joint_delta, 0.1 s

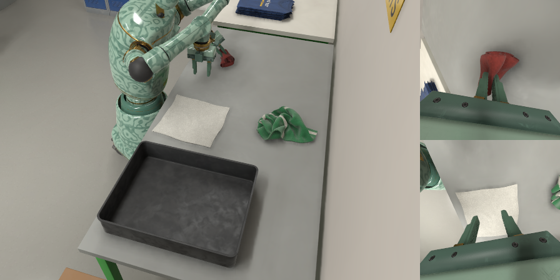R joints 155 56 -102 114 -104 129 -78, 458 -261 201, 0 0 -100, 100 0 0, 49. L joints 138 21 -107 138 -139 121 15, 456 135 56, 50 33 -80, -67 -44 -60, 10. Torso joints 121. Base. Camera 815 -1437 1063, -18 67 -72, 96 27 1

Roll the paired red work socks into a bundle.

R500500501500500499501500 L503397458527438547586496
